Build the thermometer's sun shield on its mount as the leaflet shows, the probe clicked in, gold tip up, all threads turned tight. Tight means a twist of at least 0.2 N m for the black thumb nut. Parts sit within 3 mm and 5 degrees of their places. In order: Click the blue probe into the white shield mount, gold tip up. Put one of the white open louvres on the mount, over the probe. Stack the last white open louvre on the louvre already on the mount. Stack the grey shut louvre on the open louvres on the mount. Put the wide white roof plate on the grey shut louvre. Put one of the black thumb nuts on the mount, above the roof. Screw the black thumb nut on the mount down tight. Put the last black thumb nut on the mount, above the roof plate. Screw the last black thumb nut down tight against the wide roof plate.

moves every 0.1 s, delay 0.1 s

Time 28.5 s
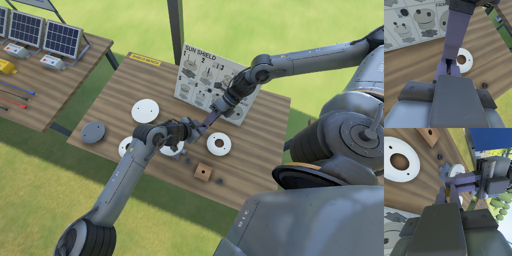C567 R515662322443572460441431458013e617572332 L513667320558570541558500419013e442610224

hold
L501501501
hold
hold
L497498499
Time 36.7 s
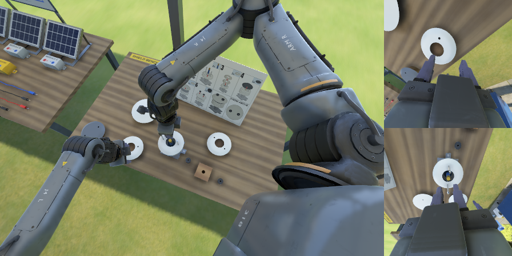C567 R478655309497600497490496401027e536561351 L425687293495598520522520405062e422590212

R540492507496511500500e549492506 L499511501500499500500
R545505509495511500500e557508505
R546516508495511500500e558518502 L500501499
R545523508495512501500e559521496
R542527508496512501500
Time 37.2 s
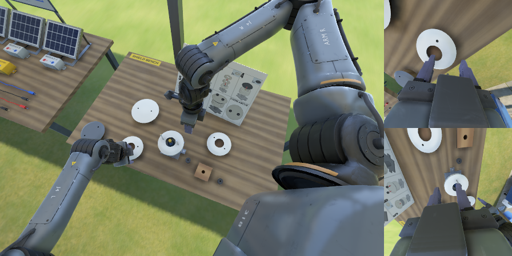C567 R500652314495599489469488406046e565560354 L425692294495598520524521405062e424593213

R541531508496512501500
R538533508496511501500
R537535508496510501500
R536536508498506501500
R535537507500503501500
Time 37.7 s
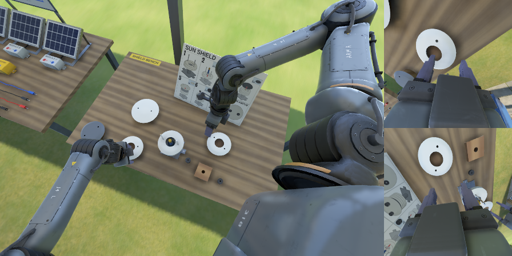C567 R522670319490598482450480416062e594571347 L425692294495598520524521405062e424593213

R532537506
R528536506500500500500
R520530505
R512521503
R505511501
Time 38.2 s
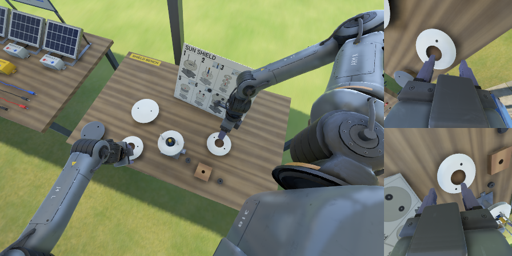C567 R539689322489598482448479417062e603574342 L425692294495598520524521405062e424593213

hold
hold
hold
hold
L499505501
R500500500 L498511503
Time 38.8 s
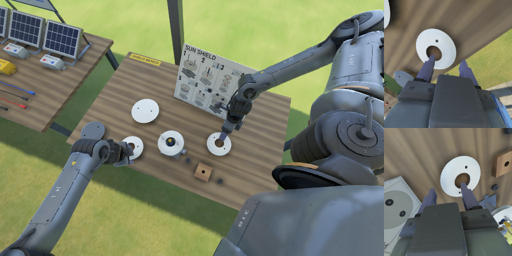C567 R540692322489598482448479417062e603574343 L425692294495598520524521405062e424593213

L499514503
L499514503
L499513503
L499511503
L499506502
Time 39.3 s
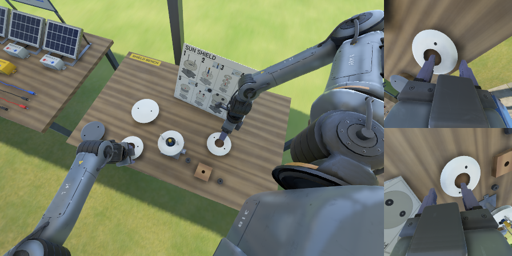C567 R540692322489598482448479417062e603574342 L425699295495598520524521405062e427597216

hold
hold
L500500499500500500496
hold
hold
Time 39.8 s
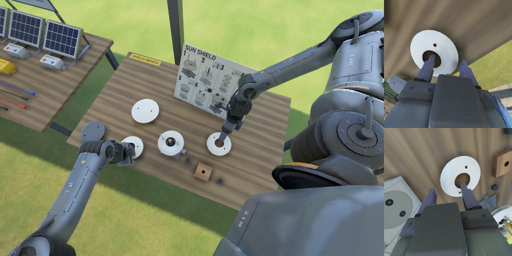C567 R540692322489598482448479417062e603574342 L424701296495598520524521405062e428598216

L500500500500500500496
hold
L500500500500500500496
hold
L500500500500500500496
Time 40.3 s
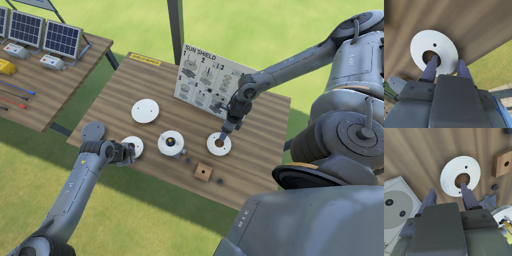C567 R540692322489598482448479417062e603574342 L424701296495598520524521405050e428598216

hold
L500500500500500500496
hold
L500500500500500500496
hold
L500500500500500500496
L500499500
L500493500
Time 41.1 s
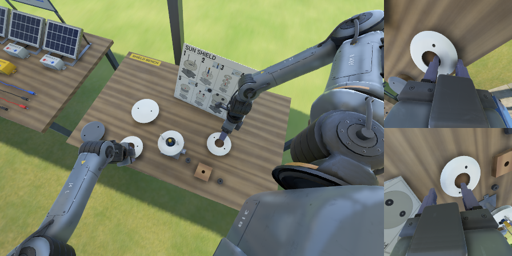C567 R540692322489598482448479417062e603574342 L424701296495598520524521405043e428598216

L500486501500499500505
L499483500
L500484500500500500500
L500491500
L500497500
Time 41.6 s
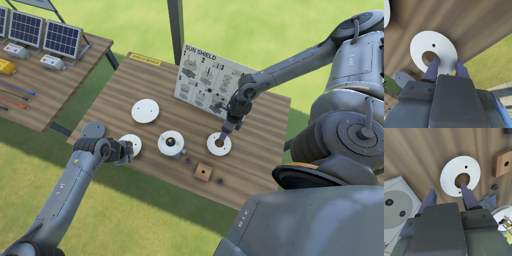C567 R540692322489598482448479417062e603574342 L424694296495598520525521405043e426595215

hold
hold
L501491500500501500500
L503480500500502500500
L507469501500505500500
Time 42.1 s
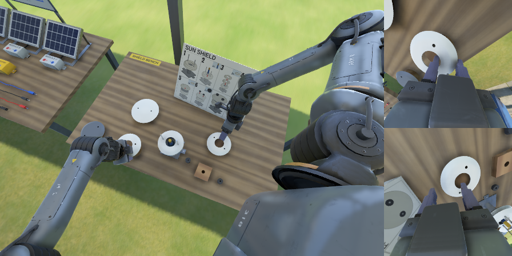C567 R540692322489598482448479417062e603574342 L425691296495598520524521405043e425594215

L514462501500508500500
L521460501500509500500
L528462501500510500500e496477503
L534466501499510500500
L538470502499510500500
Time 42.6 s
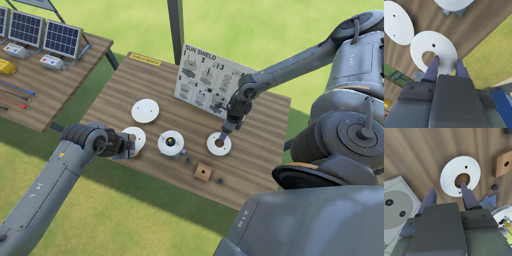C567 R540692322489598482448479417062e603574342 L436670297498598521508521403043e421582213

L542474503500511499500
L544480502500511499500
L546486502500510500500
L546493501500510500500
L540502501500508500500
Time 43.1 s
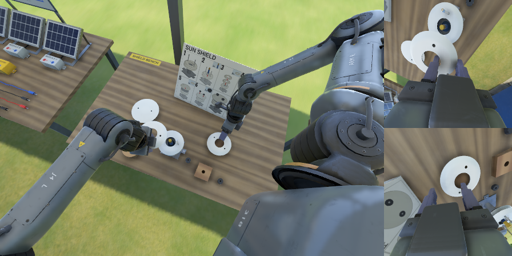C567 R540692322489598482448479417062e603574342 L460658298502598521488521403043e424576220

L531511501500506500500
L519516501500504500500
L509516501
L503510500
hold
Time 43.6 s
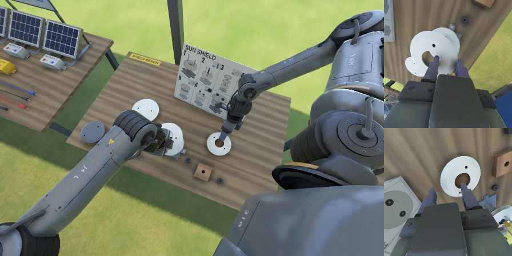C567 R540692322489598482448479417062e603574342 L472665299504598520480521404043e430580226

L499500500
hold
L500501501
L500504501500501499500
L500508500
L500509500
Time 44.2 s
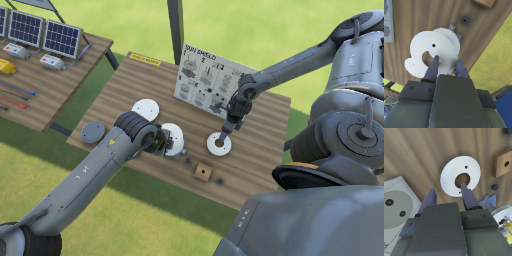C567 R540692322489598482448479417062e603574342 L472666299505598520480521404043e430581225

L500508500
L500510500
L500514500
L500516500
L500517500
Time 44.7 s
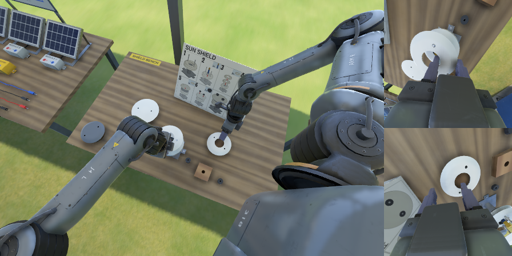C567 R540692322489598482448479417062e603574342 L472673299505598520480521404043e431585225

L500518500
L500518500e503506501
L500517500
L500514500
L500508500
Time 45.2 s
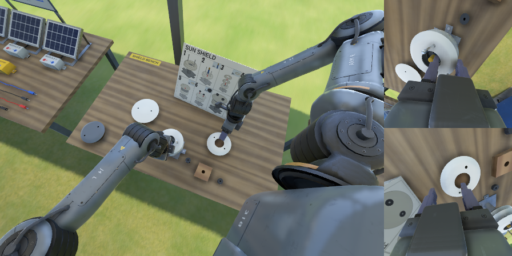C567 R540692322489598482448479417062e603574342 L472683299505598520480521404043e433589226

L500502500
hold
hold
L500500500500500500510
L500500500500500500505
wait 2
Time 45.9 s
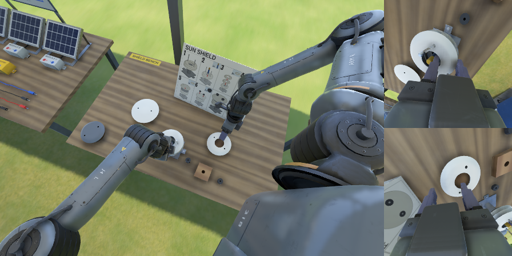C567 R540692322489598482448479417062e603574342 L472684299505598520480521404044e433590226

R500498500 L500499501
R501489501 L500492499
R501477502 L499483497
R502464503 L499478496500499500500
R503457504 L497476495499497500500
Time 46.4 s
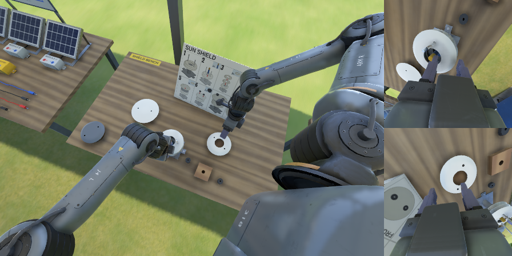C567 R540685323489598482448479417062e607573340 L472679298505598521480521404048e432588225

R503463504 L493475495498489500500
R501475503 L486475495497480501500
R499498500 L479476495496473500500e496476501
R498521498 L473477495496468500500e496462502
R497536497 L468480496495466500500e499464503
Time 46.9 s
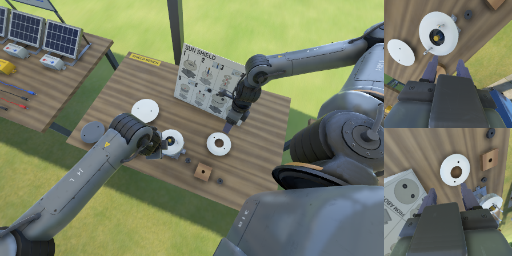C567 R541674324489598482448479417062e615572334 L465665295498599516514516402048e428580224

R498543496e488503509 L467483496495466498532e499471501
R499537497e478505516 L466487496495466497500e499474499
R498526498e479501514 L465491497496465497500e501477500
R499513499 L464496499497465497500e500484499
R500503499e499501501 L466502498497466497500e500494499
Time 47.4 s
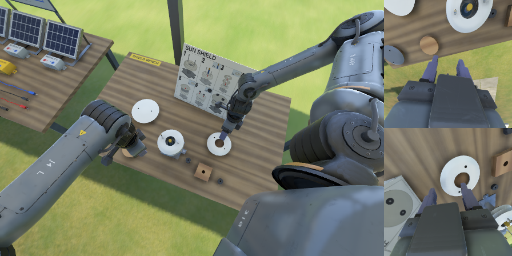C567 R540692323489598482448479417062e603574342 L446658293495600505573507432050e428563224

L470509499497469497500e498506499
L476515499498473497500e499515500
L484518499499481498500
L492519500500490499500
L498512500
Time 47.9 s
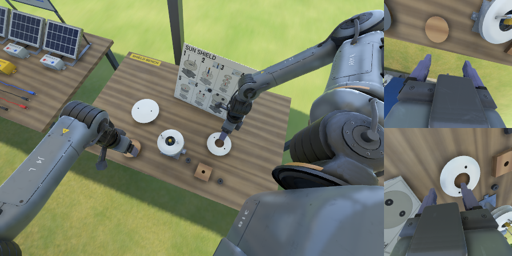C567 R540692322489598482448479417062e603574342 L432665292500600500597500474080e427566224

hold
L499500500500500500500
hold
L500500500
R500501500
R499506500
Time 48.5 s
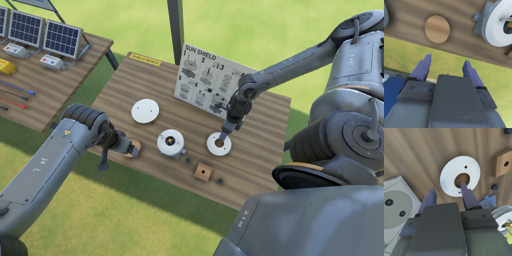C567 R540692322489598482448479417062e603574342 L432667292500600500597500476080e427569224

R498511499
R497513497
R497514497
R498513498e489506504
R499511498e494507502
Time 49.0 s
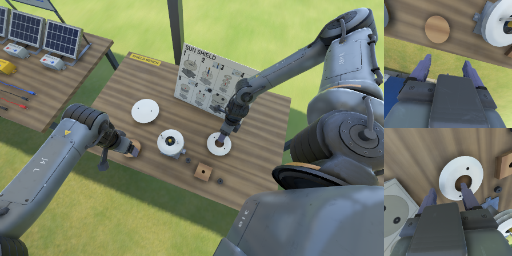C567 R539698322489598482448479417062e597575346 L432666292500600500597500476080e427569224

R500507498
hold
hold
R500500500500500500496
R500500500
hold
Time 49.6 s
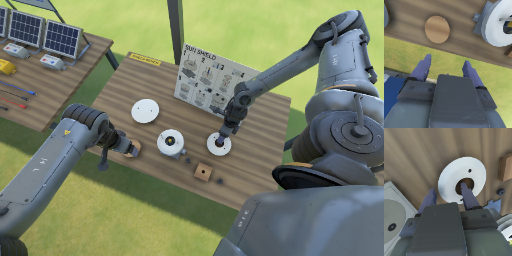C567 R538701321489598482448479417062e595577346 L432666292500600500597500476080e427569224

hold
R500500500500500500496
hold
R500500500500500500496
hold
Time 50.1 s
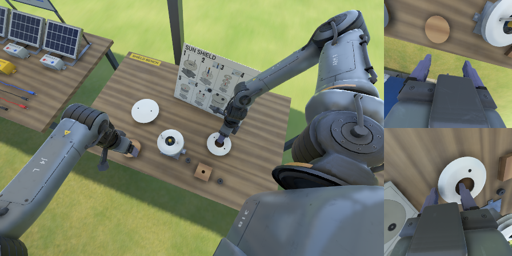C567 R538701321489598482448479417050e595577346 L432666292500600500597500476080e427569224

R500500500500500500496
hold
R500500500500500500496
hold
R500500500500500500496
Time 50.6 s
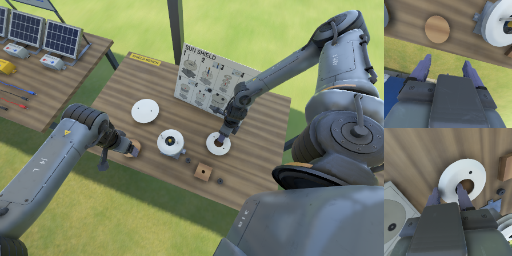C567 R538701321489598482448479417043e595577346 L432666292500600500597500476080e427569224

hold
R500498500500500500496
R500492500
R500486500500500500505
R500484501
R500485500
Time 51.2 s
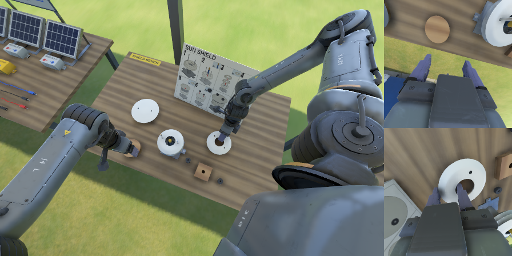C567 R539697321489598482448479417043e597576345 L432666292500600500597500476080e427569224

R500491500
R500497500
hold
hold
R497490500500499500500
R492478500500498500500
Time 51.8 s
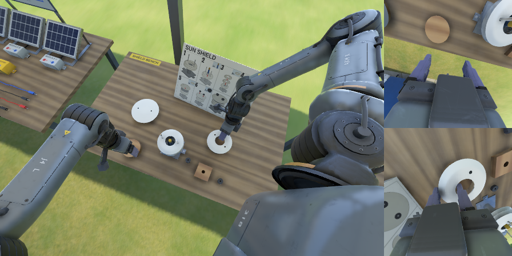C567 R539693321489598482448479417043e600575344 L432666292500600500597500476080e427569224

R483469500500495500500
R474464500500491500500
R466463499500489500500
R462465499500489499500
R460468499499489499500
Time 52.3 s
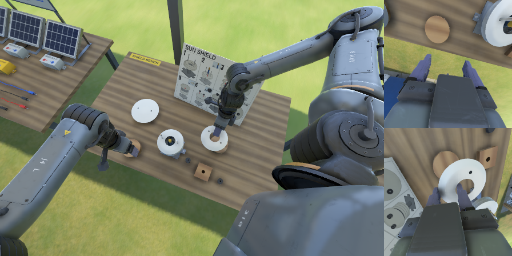C567 R527676321491598482459479411043e597573346 L432666292500600500597500476080e427569224

R458470499499489500500
R456473498500488500500
R454476499500488500500
R452478499500488500500
R452482499500489500500e448488505
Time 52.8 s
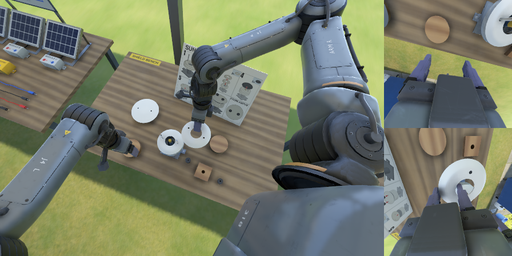C567 R503660320496598480479479404043e573568353 L432666292500600500597500476080e427569224

R452489499500489501500e448488500
R454498499500489501500
R462509499500492500500
R472519499500494500500
R485523500500496501500 L501500500
